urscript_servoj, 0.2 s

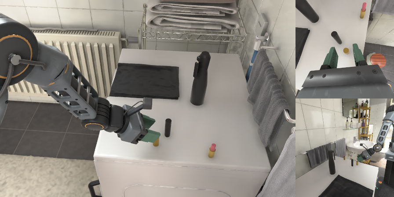R joints 20 32 123 -124 38 -25, 485 -282 925, 42 -68 -60, -85 -52 -1, 44. Torso joints 521. Camera -19 -416 1551, 70 20 -69, 28 -96 0
servoj([0.3500, 0.5664, 2.1539, -2.1608, 0.6631, -0.4369])
rq_move(137)
set_torso([0.521])

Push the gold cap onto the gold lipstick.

servoj([0.3606, 0.6265, 2.1124, -2.1740, 0.6731, -0.4249])
